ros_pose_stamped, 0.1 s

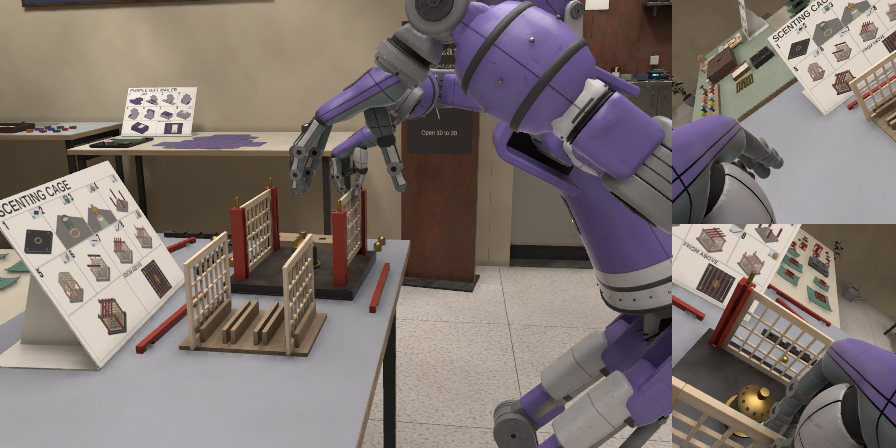R 459 -135 192, 0 1 -100, 99 -14 0, 2, tips 15 38 125, 25 54 126, 6 56 126, -10 42 61. L 368 440 326, 0 0 -100, -100 0 0, 96, tips 15 12 123, 21 -106 124, 4 -106 125, -13 -107 122. Base. Camera 246 1229 481, 17 -95 -25, -99 -17 -2
right_pose: {position: {x: 0.4587, y: -0.1346, z: 0.1924}, orientation: {x: -0.756, y: -0.655, z: -0.004, w: 0.002}}
right_gripper: {position: 0.0020}
right_thumb: {thumb_x: 0.0150, thumb_y: 0.0382, thumb_z: 0.1252}
right_index: {index_x: 0.0246, index_y: 0.0543, index_z: 0.1260}
right_middle: {middle_x: 0.0061, middle_y: 0.0562, middle_z: 0.1255}
right_ring: {ring_x: -0.0097, ring_y: 0.0416, ring_z: 0.0607}
left_pose: {position: {x: 0.3677, y: 0.4397, z: 0.3255}, orientation: {x: -0.707, y: 0.707, z: 0.000, w: 0.000}}
left_gripper: {position: 0.0960}
left_thumb: {thumb_x: 0.0150, thumb_y: 0.0120, thumb_z: 0.1231}
left_index: {index_x: 0.0211, index_y: -0.1057, index_z: 0.1242}
left_middle: {middle_x: 0.0040, middle_y: -0.1062, middle_z: 0.1253}
left_ring: {ring_x: -0.0126, ring_y: -0.1069, ring_z: 0.1215}
base: {forward: 0.0000, left: 0.0000, turn_left: 0.000}

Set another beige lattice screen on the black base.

right_pose: {position: {x: 0.4587, y: -0.1346, z: 0.1734}, orientation: {x: -0.756, y: -0.655, z: -0.005, w: 0.002}}
right_gripper: {position: 0.0000}
right_thumb: {thumb_x: 0.0161, thumb_y: 0.0470, thumb_z: 0.1225}
right_index: {index_x: 0.0235, index_y: 0.0500, index_z: 0.1245}
right_middle: {middle_x: 0.0058, middle_y: 0.0531, middle_z: 0.1241}
right_ring: {ring_x: -0.0097, ring_y: 0.0416, ring_z: 0.0608}
left_pose: {position: {x: 0.3677, y: 0.4397, z: 0.3254}, orientation: {x: -0.707, y: 0.707, z: 0.000, w: 0.000}}
